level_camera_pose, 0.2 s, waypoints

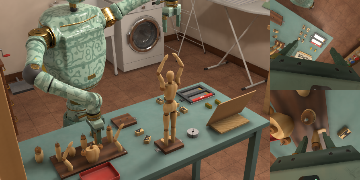R -224 986 1342, 1 100 -1, -49 1 87, 51. L 180 619 1862, 0 100 0, 67 0 74, 110. Base. Camera 1049, -2 48 88, 100 4 0
R444746586501600499451501587051 L545655716500600500567500574110 B500500500

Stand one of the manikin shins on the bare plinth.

R444747586501600499451501587013
